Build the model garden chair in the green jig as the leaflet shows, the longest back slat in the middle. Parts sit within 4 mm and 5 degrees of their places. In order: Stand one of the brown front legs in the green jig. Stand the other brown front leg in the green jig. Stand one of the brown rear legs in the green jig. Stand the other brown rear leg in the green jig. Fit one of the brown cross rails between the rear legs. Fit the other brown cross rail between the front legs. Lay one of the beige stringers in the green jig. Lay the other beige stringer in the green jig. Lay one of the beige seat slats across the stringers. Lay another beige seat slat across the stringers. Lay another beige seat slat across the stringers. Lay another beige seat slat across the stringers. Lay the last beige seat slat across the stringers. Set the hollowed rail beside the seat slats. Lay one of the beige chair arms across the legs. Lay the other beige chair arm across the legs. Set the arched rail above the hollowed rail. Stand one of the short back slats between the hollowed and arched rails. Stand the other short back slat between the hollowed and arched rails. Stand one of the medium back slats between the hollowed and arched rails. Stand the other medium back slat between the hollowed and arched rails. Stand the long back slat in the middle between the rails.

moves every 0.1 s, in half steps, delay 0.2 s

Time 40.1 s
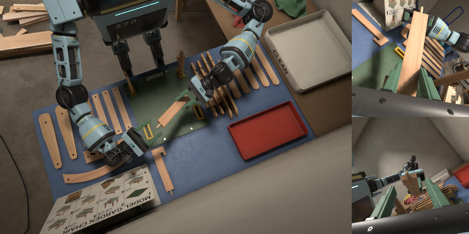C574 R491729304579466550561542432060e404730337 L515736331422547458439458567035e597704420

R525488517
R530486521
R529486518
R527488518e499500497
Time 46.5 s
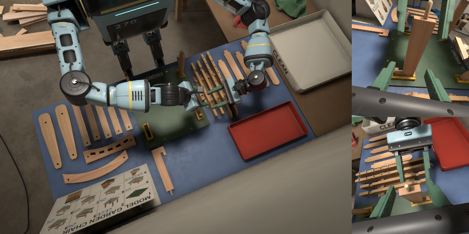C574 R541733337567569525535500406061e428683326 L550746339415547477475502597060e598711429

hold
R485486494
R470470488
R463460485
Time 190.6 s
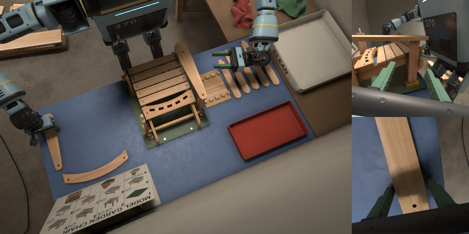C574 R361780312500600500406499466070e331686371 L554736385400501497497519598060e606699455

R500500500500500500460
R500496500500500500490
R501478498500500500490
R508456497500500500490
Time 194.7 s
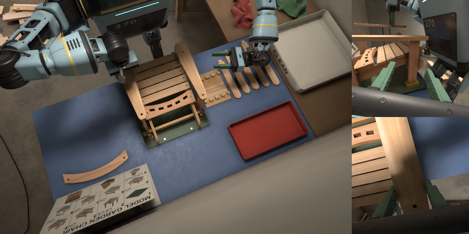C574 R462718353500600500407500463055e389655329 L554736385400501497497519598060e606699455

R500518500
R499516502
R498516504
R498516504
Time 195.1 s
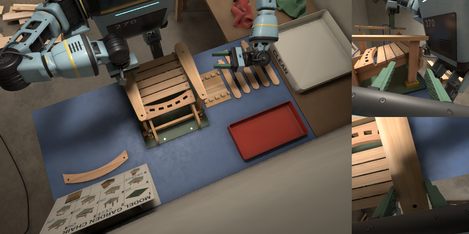C574 R462721353500600500407500463055e389657329 L554736385400501497497519598060e606699455

R499514502
R500516500
R501516498
R501510498
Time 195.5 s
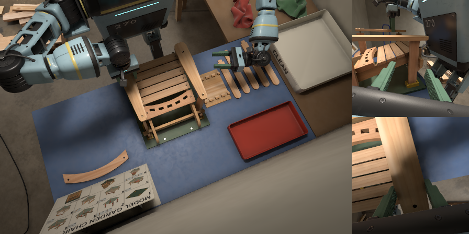C574 R461724353500600500407500463055e390659328 L554736385400501497497519598060e606699455

R500504500
hold
hold
R500500500500502500515
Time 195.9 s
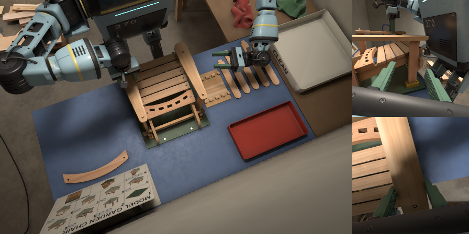C574 R461727353500600500407500463055e390660328 L554736385400501497497519598060e606699455

R500500500500502500511
hold
hold
R500488500
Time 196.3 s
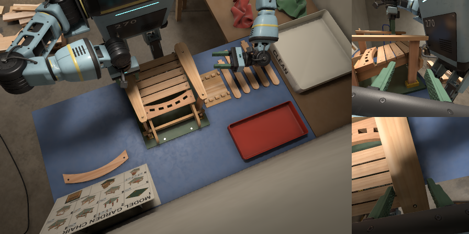C574 R461727353500600500407500464066e390660328 L554736385400501497497519598060e606699455

R498466499
R494454489
R484458470500504500500
R471474445500516500500e451498514
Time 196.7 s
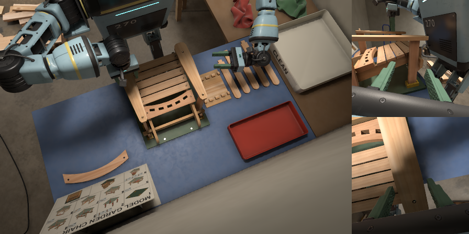C574 R461722353500600500407500464066e389658328 L555736385400501497497519598060e606699455

R459492421500528500500e435508516
R451510404500540500480e435520516
R450528400500548500500
R457544400500552500500
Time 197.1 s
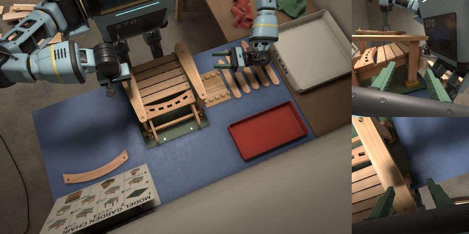C574 R454718339500600500402500479065e379658331 L554736385400501497497519598060e606699455

R462556402498554499500
R467564406497554501500
R470572410497554501500
R472576411498554499500
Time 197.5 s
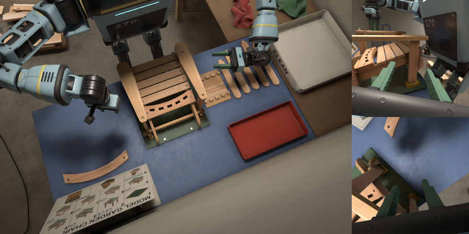C574 R444728317500600500402500518046e369665333 L554736385400501497497519598060e605699454

R472574411498554499500e508530490
R472572411500552500500e515524489
R471568408498552499500
R470564404498554499500
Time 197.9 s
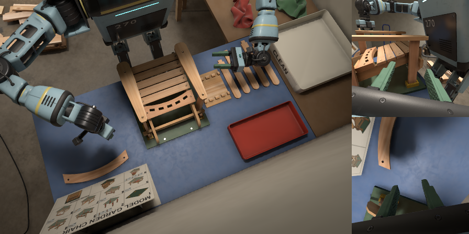C574 R437744298500600500417500556046e370672332 L554736385400501497497519598060e606699455

R466566404500554500500
R468562405498550499500
R468562409497542501500
R473556424497530501500
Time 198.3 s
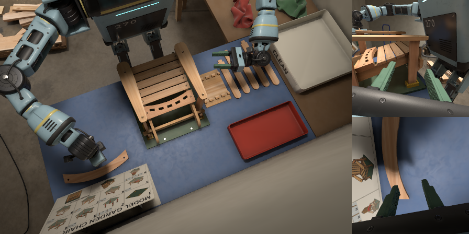C574 R429758277500600500446500584046e376680329 L554736385400501497497519598060e606699455

R482548445498516499500
R492534467
R499516487
hold
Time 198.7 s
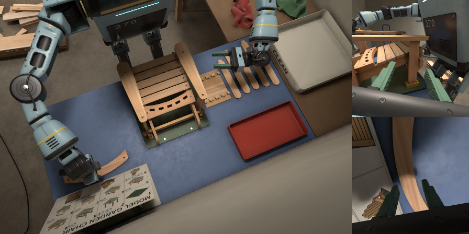C574 R423768263500600500462500593046e386688325 L554736385400501497497519598060e606699455

hold
hold
R501514498
R501526498499500502500
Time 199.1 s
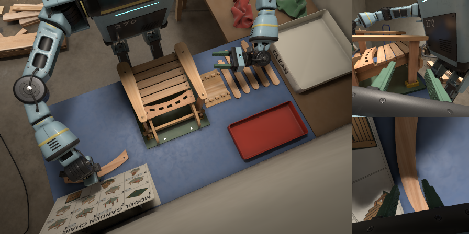C574 R423770262500600499462500593046e387690325 L554736385400501497497519598060e606699455

R501530498
R501528498
R500526500
R500522500
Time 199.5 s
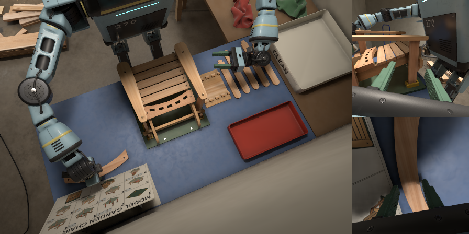C574 R423776261499600499462500593046e389693325 L554736385400501497497519598060e606699455

R500512500
hold
R500500500
hold
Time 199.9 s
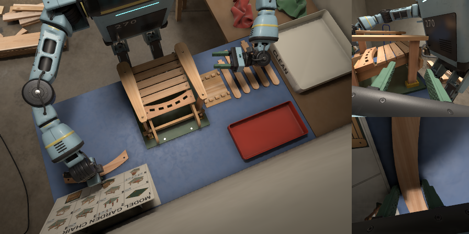C574 R423779261499600499462500593046e391695325 L554736385400501497497519598060e606699455

R500502500500500500460
R500500500500500500460
R500500500500500500462
hold
R500490500
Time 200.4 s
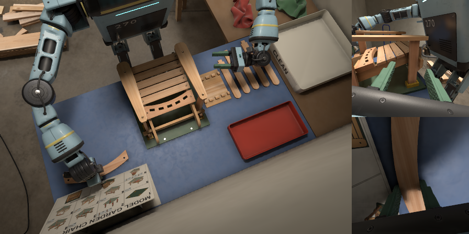C574 R422779261499600499462500593038e391695325 L554736385400501497497519598060e606699455

R502472501
R509450504
R521434507
R536426513
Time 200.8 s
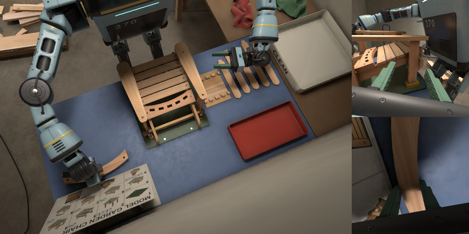C574 R423777261499600499462501593037e390694325 L554736385400501497497519598060e606699455

R553422518e505454498
R564424524e515452495
R568428528
R568436530
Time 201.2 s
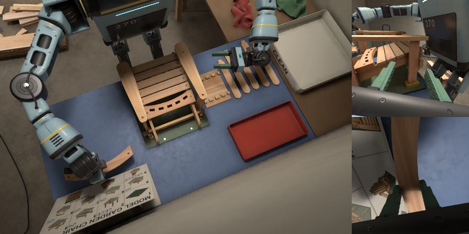C574 R432759264499600499463501593037e388685325 L554736385400501497497519598060e606699455

R565440531
R557452530
R544464525
R526480515
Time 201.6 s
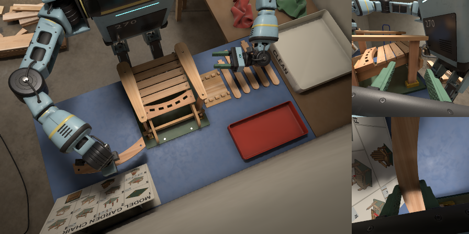C574 R447745271499600499463501593037e393676324 L555736385400501497497519598060e606699455

R511492505
R502498501501500498500
hold
hold
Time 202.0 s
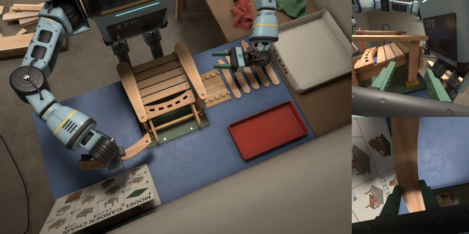C574 R452741273499600499463500593037e396674324 L554736385400501497497519598060e606699455

R518488509
R538476522502500501500
R558462539
R570454550
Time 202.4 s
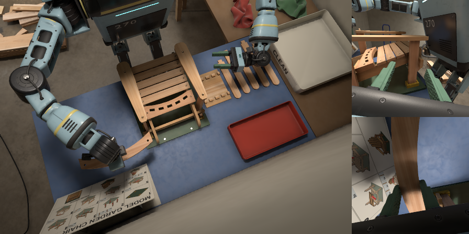C574 R455739275500600499463501593037e396673324 L554736385400501497497519598060e606700455

R578450558
R579452561e545466506
R578454562
R579456565
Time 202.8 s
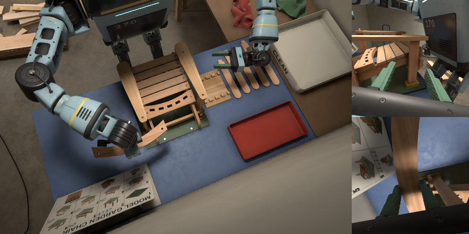C574 R471729286500600500463500593037e403668324 L554736385400501497497519598060e606699455

R580458569
R578460569
R578460569
R578462569
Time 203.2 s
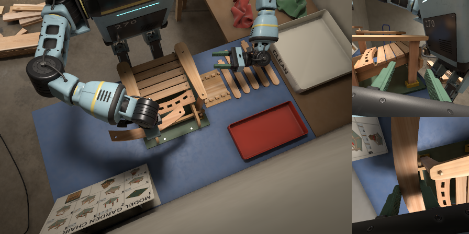C574 R488720300500600500463500593037e415661326 L554736385400501497497519598060e606700455

R576474568
R570490561
R548512541
R524530521
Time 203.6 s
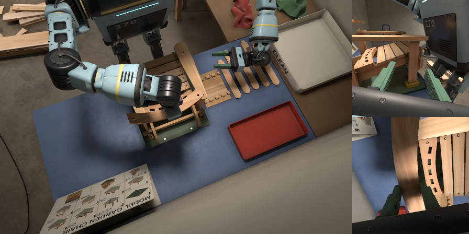C574 R505713315500600500463500593037e429657330 L554736385400501497497519598060e606700455

R508526507
hold
hold
hold
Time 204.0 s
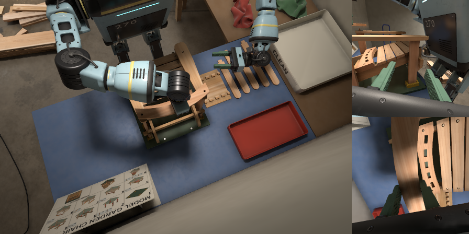C574 R511718319500600500463500593037e435659331 L554736385400501497497519598060e606700455

R499508497
R497516497497500501500
R498518499
R500516500
R500518500
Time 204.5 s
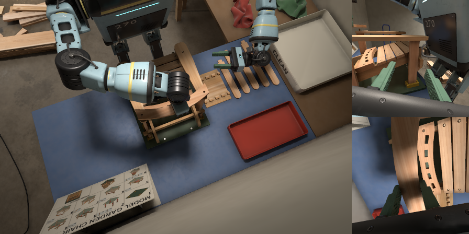C574 R510719319499600499463500593037e435660331 L554736385400501497497519598060e606700455

R500516500
R500510500
hold
hold
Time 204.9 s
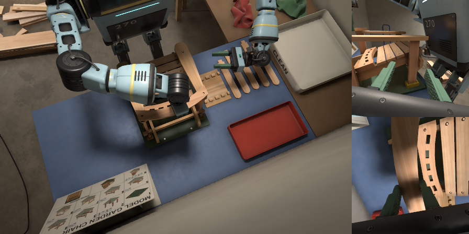C574 R510723319499600499463501593037e435661331 L554736385400501497497519598060e606700455

R500502500500500500515
R500502500500500500511
hold
hold
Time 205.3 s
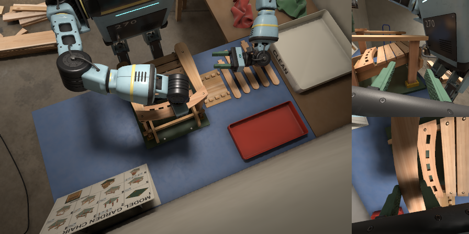C574 R510723319499600499463501593038e435661330 L554736385400501497497519598060e606700455

R500496500 L501502498500498500486
R500476500 L512510487509494495500
R497456497500498500500 L521520474519488486500
R489444485499486493500 L526524469530480475500
R481444473498472484500 L526526469539472468500
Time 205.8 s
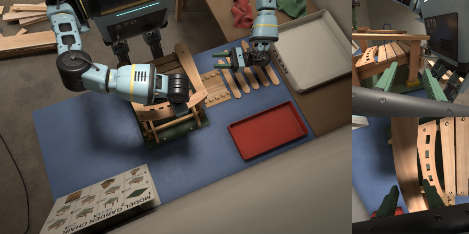C574 R510722319499600499463501593048e435661331 L555737383400503495496517598046e606700455

R474462463496460477500 L522526472543466468500
R471484456492450473500e422508479 L524526473547464470500
R471498454488444471500e418520479 L528526475546462471500
R474502457486444471512e419530482 L530526475546462473500
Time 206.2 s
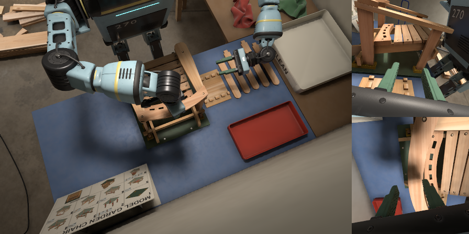C574 R507711314510599498446507584048e425658329 L561742377406527480477492597046e606696458

R472510458482446469500e418540484 L528530479547460476500
R474506459479446467500e418540490 L528526479545458475500
R472512458475448470500 L529530488545458475500
R472514458471450471500 L529532492544456477500
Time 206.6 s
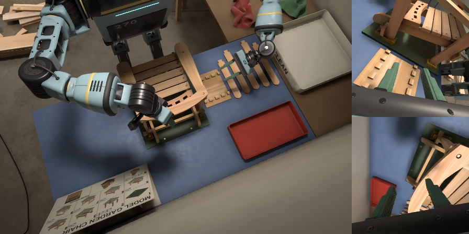C574 R500711304534594496421531553060e407664325 L567748371422554470447468579046e607691460

R472516463469452470500 L531532498544456477500
R471516466466454471500 L532530500542456476500
R468518467463456470500 L532528500540454475500e502488479
R465520470460456471500 L533528498539452473500e502484468
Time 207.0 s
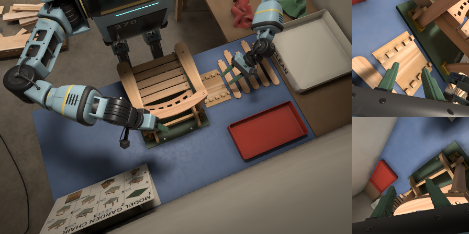C574 R494714295556583495418556511060e391674324 L573756370444577470420459544046e607689459

R463522474458460472500 L534526497537452472500
R465524479456462471500 L534526497536452471500
R464526487454466470500 L534526497533454468500
R462524493453470472500 L531524498530458469500
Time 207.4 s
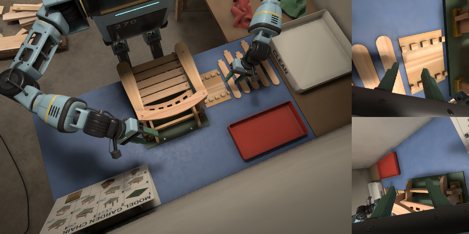C574 R486718289574567493435568467060e377686328 L580762369470593481405470501046e607687453

R462524502452472474500 L525526497521466474500
R465524507452474474500 L519530495514476482500
R468524510452478474500 L512522498508488490500
R471522514453482477500
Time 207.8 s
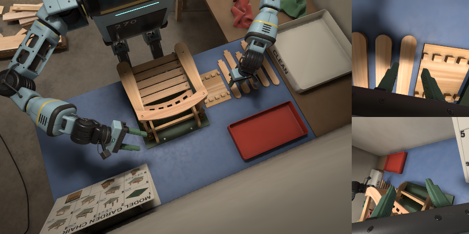C574 R478724288588548492461560430060e366698335 L587767368495600496406494467046e606687441

R471520518453484477500
R469522522452486476500
R465526527452490476500
R461528532453492477500
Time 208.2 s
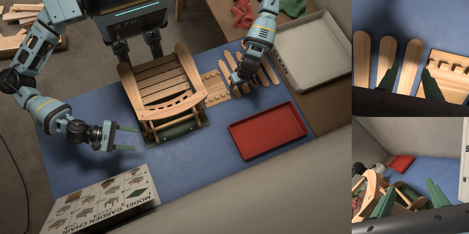C574 R471729291596529492482536409060e359711344 L588770368500600500407499462046e606687438

R463528532464494483500
R468526530479498489500
R483516519
hold
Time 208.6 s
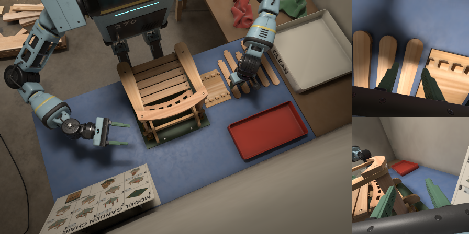C574 R463735297599511492491506401060e354724356 L588770368499600500407499462046e606687438

hold
R500500500
L500502500500500500503
L500512500
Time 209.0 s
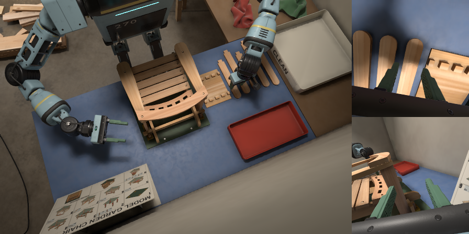C574 R461737300599508492491503400060e352726359 L588770368499600500407499462046e606687438

L498526499501500498496
L498530499
L501528498e499504493
L500526500e498500488
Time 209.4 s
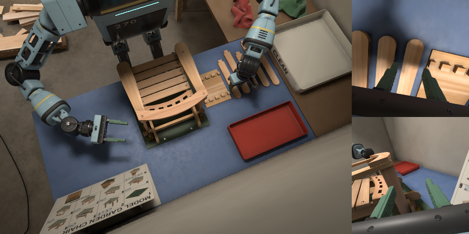C574 R461737300599509492491503400060e352726359 L588773368500600500407500462045e606688437

Re498494495 L500520500e499504493
L500510500
hold
L500500500
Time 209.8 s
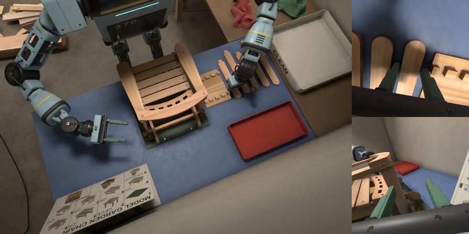C574 R461737300599509492491503400060e352725359 L588779368500600500407500462044e605690435

L500500500500500500460
L500500500500500500460
L500500500500500500463
hold
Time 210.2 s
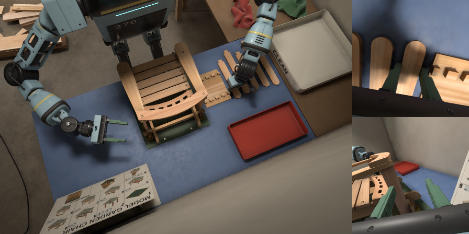C574 R461737300599509492491503400060e352725359 L588779368500600500407500462035e605690435

L500498500
L500480500
L498458499
L487434495
L476418490
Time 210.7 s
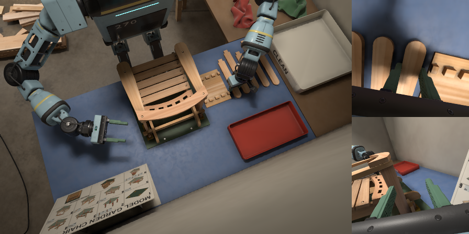C574 R461737300599509492491503400060e352725359 L588776368500600500407500462035e605689436

L467408484
L460406481
L456408482e496462483
L457416483e494464478
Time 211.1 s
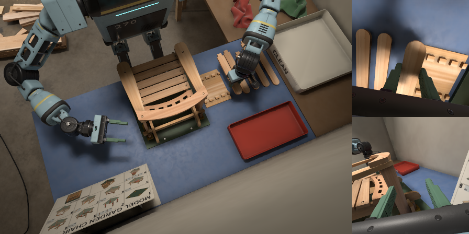C574 R461737300599509492491503400060e352725359 L582758366500600499407500462035e606684437

L465434486e494470482
L474454489501500503500
L486474492
hold
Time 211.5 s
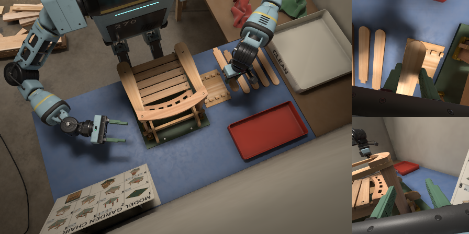C574 R460737300599509492491503400060e352725359 L574741362500600500407500463035e605677433

hold
hold
L488478493
L473454487498500499500
L455430479
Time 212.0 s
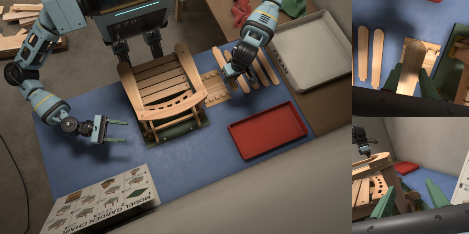C574 R461737300599509492491503400060e352725359 L573739362499600500407499463035e604675432

L443416475498500499500
L435410469491500501500
L430410465480500501500e481454473
L426414459468500500500e481454477
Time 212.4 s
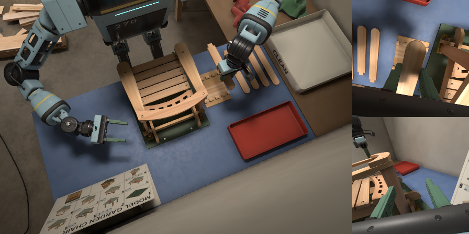C574 R461737300599509492491503400060e352725359 L564725358500600498407500463035e602670426

L422418453458502498500e482460482
L415426450451504497500e479464478
L409430448450504495500
L405444446449504492500
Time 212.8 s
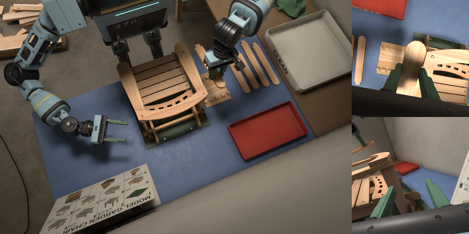C574 R461737300599509492491503400060e352725359 L547706349501597476407492464035e597660420

L400454444448506489500
L395468444447506487500e444468436
L393480445446506484500e431472426
L393498450445506482500e416490414
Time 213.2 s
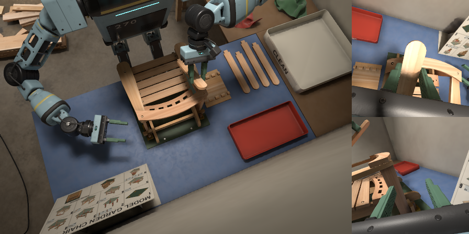C574 R461737300599509492491503400060e352725359 L526693337505581441405485472035e589653411

L396514453446506480500e408508408
L404532454449506481500e403524410
L421546457455506484500e405536422
Re499502502 L448550463470504488500e431538446
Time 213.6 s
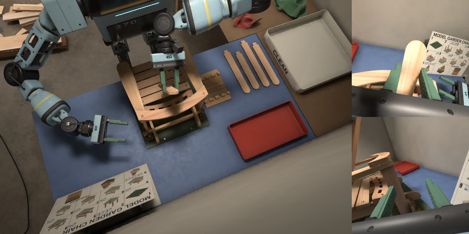C574 R461737300599509492491503400060e352725359 L503692326510549414402488482035e571650392

L476546473488502493500e459536468
L495524485
L502512494500500500500
hold
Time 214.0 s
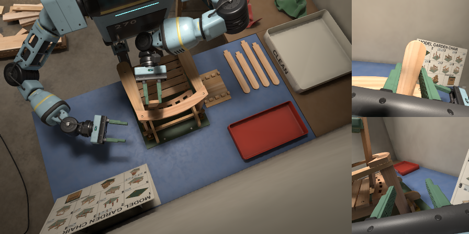C574 R460736300599508492491503400060e352725359 L490701318511527404401493487035e555657380

hold
L500506494500498500500
L502510490
L500510494498498499500
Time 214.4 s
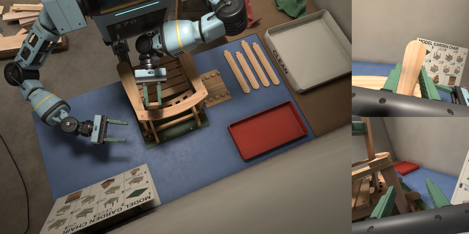C574 R461737300599509492491503400060e352725359 L490703317511527404401493487035e555658380

L500508500
L499508502
L499508502
L499510502
